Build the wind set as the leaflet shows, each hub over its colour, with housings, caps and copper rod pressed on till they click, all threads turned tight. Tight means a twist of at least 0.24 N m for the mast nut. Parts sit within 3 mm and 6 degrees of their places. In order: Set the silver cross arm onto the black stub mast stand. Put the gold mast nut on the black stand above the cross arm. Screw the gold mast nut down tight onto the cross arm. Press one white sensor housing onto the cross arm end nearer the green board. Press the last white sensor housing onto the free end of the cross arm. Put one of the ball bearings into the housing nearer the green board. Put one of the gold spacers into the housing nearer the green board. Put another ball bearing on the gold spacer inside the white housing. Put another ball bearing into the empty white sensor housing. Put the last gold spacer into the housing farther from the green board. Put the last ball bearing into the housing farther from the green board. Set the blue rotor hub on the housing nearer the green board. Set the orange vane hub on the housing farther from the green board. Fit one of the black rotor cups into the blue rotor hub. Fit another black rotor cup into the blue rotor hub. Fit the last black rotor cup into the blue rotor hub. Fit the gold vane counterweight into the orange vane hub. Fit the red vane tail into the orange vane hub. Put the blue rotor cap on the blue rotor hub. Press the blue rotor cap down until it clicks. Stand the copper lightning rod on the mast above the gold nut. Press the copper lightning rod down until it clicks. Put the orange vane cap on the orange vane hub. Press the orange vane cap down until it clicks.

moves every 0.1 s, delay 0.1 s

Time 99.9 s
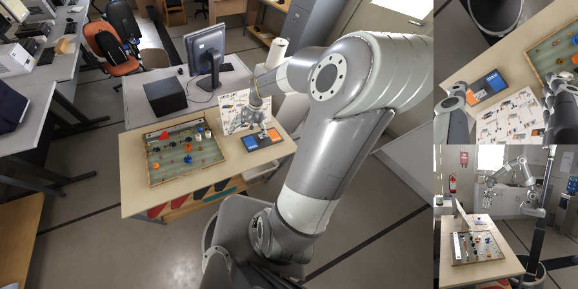C557 R544658376500600500403500525152t500408676i530590678m500590678r470590678e551528298

hold
B500500506
B500500520
R499500500 B500500538
B500500552
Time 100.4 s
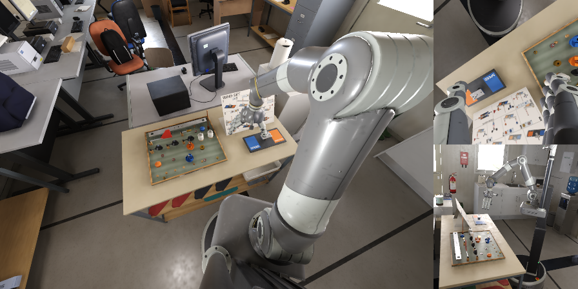C557 R543658376500600500403500525152t500408676i530590678m500590678r470590678e551528298

R498500500 B500500559
B500500558
B500500551
B500500537
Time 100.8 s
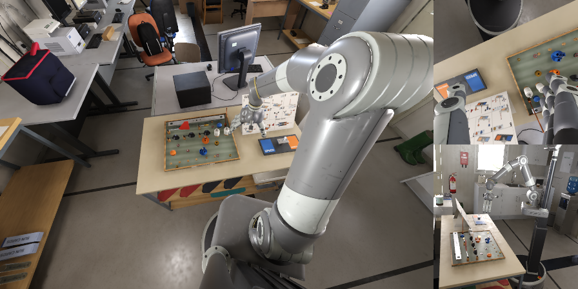C557 R543658376500600500403500525152t500408676i530590678m500590678r470590678e552528298

B500500519
R502500500 B501500508
B503500513
R501500500 B506500527
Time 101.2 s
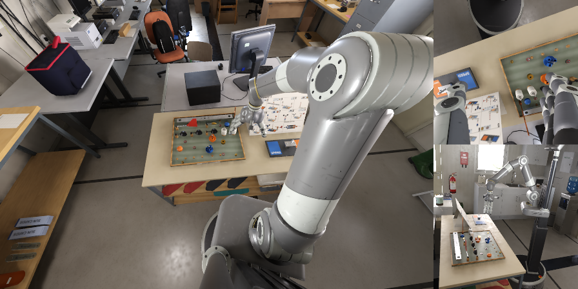C557 R543658376500600500403500525152t500408676i530590678m500590678r470590678e551528298

R498500500 B508500541
B510500552
B512501561
B513501568
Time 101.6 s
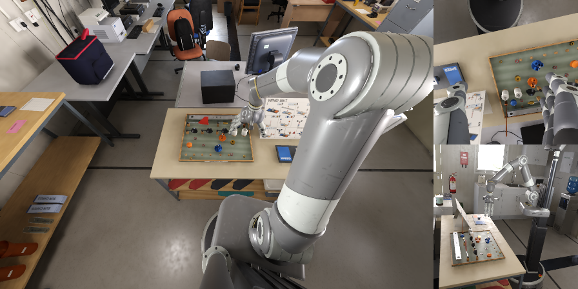C557 R543658376500600500403500525152t500408676i530590678m500590678r470590678e552528297

R499500500 B514501572
B515501573
B515501573
B514501569
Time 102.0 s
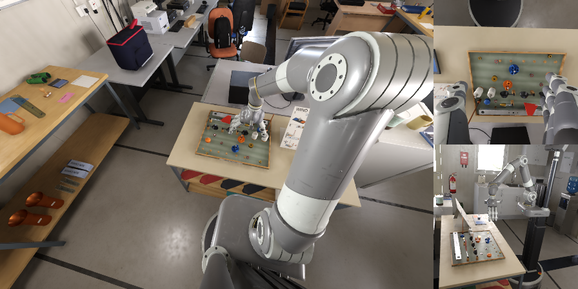C557 R543658376500600500403500525152t500408676i530590678m500590678r470590678e552528297

B513501564
R500499500 B511501557
B509501547
R501500500 B507500535
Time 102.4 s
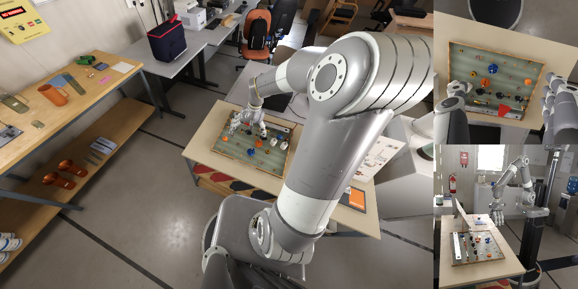C557 R543658376500600500403500525152t500408676i530590678m500590678r470590678e551528297

B505500522
B502500510
R502500499
hold
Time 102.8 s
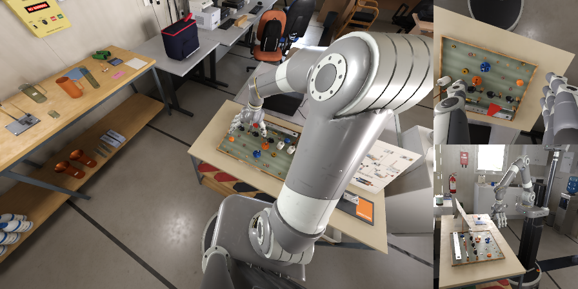C557 R543658376500600500403500525152t500408676i530590678m500590678r470590678e551528298

R500499500
hold
hold
hold
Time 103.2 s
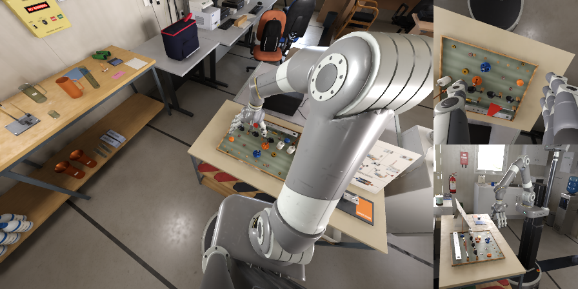C557 R543658376500600500403500525152t500408676i530590678m500590678r470590678e551528298

Rt500503500i500499499m500499499r500499499
Rt500497497i500496500m500496500r500496500
Rt500516506i500495501m500495501r500495501
Rt500533509i500493501m500493501r500493501
Ri500493501m500493501r500493501
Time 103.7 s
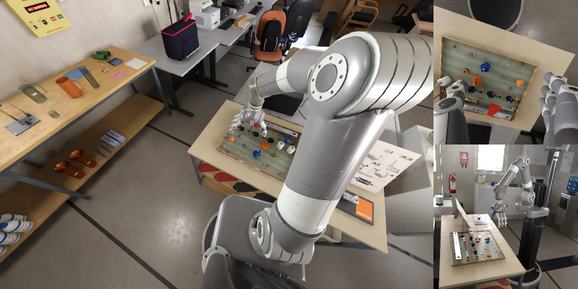C557 R543658376500600500403500525150t500413678i530586678m500586678r470586678e551528298

Rt500534507i500493501m500493501r500493501
Rt500528502i500493500m500493500r500493500
Rt500522501i500493500m500493500r500493500
Rt500515499i500494500m500494500r500494500
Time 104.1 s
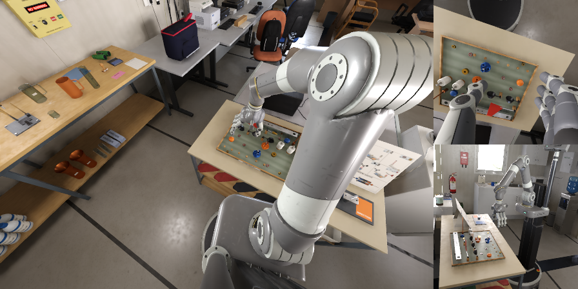C557 R543658376500600500403500525102t500452686i530577679m500577679r470577679e551528298

Rt500512498i500493500m500493500r500493500
Rt500510497i500493499m500493499r500493499
Rt500510497i500493499m500493499r500493499
R501500500t500511496i500494499m500494499r500494499
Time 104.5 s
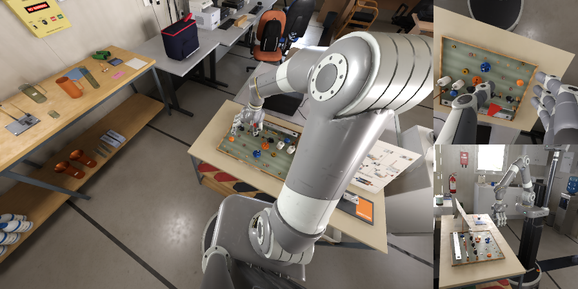C557 R543658376500600500403500525079t500466684i530568679m500568679r470568679e551528298

R503502503500503500500t500512495i500496499m500496499r500496499
R507505508500507500500t500512494
R514511515501513500500t500510495i500499500m500499500r500499500
R520516522501519499500
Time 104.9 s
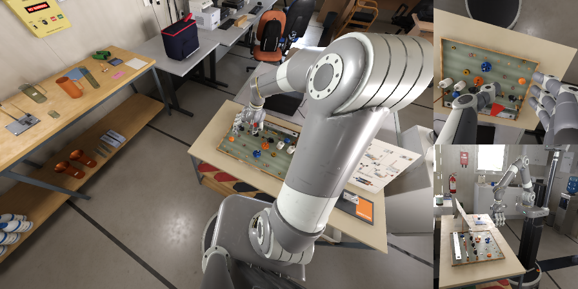C557 R546659379500600500405500533061t500479679i530563678m500563678r470563678e551529300

R526519528501524499500t500503498
R529521531502528500500
R531522532503529500500
R531522532503529500500
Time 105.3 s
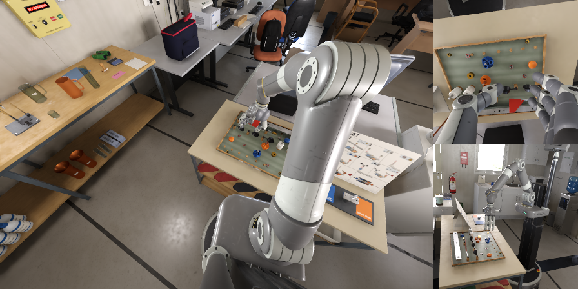C557 R557668391501600502425500566056t500483676i530563678m500563678r470563678e553536311

R530522533503529500500
R530523533503529500500
R531523533503529500500
R531522532503529500500
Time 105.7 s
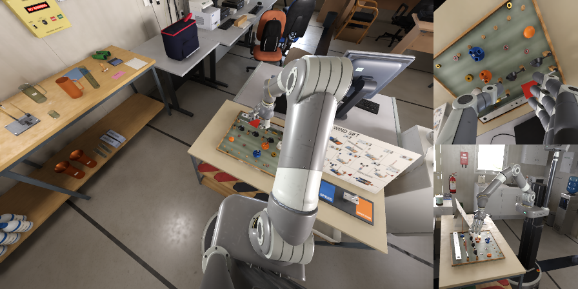C557 R571678406502600504460497592056t500483676i530563678m500563678r470563678e555547324

R530522532503529500500
R530522533504528501500
R530523533504528501500
R530525531503528501500
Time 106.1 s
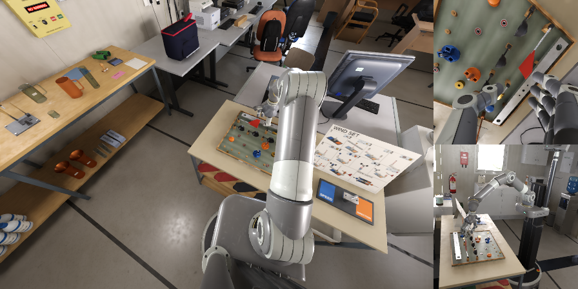C557 R584688420503600506503494600056t500483676i530563678m500563678r470563678e558562335

R525532527503524501500
R521538523503520500500
R517537519503516500500
R513532515503513501500
